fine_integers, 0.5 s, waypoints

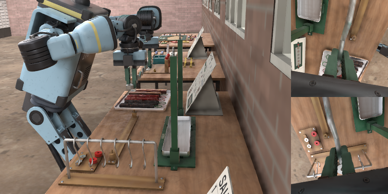R 393 -411 292, 0 0 -100, 100 0 0, 10. L 394 -16 294, 0 2 -100, -100 1 0, 10. Base. Camera 617 -1490 576, -15 95 -29, 99 15 -4
39328,-41071,29166,-22219,-22175,9,970,39419,-1646,29392,-22031,22185,130,969,0,0,0

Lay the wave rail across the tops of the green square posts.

48234,-41173,43131,-22277,-22174,28,0,48274,-1818,43308,-22122,22130,162,0,1,-6,-1
